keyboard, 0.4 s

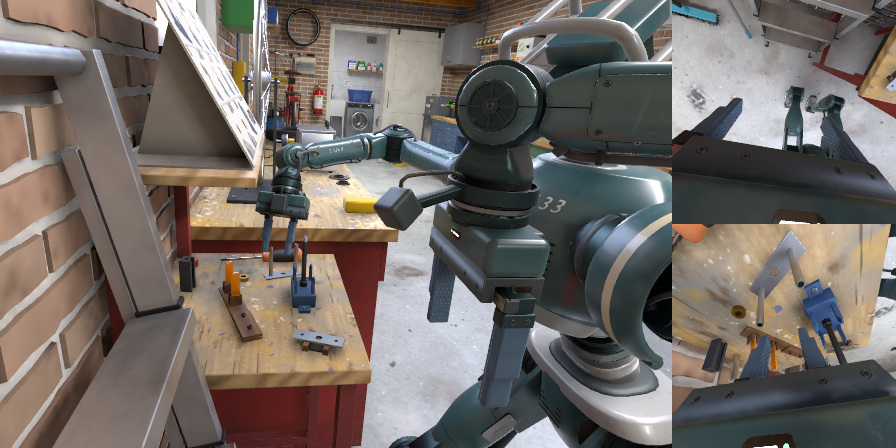R -109 357 874, -9 89 -44, 99 1 -16, 40. L 129 217 329, 0 100 0, -13 0 99, 110. Base. Camera 444, 2 32 95, 100 -6 0

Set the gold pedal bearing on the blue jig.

R> a52 f34 s14 k2 q11 l1
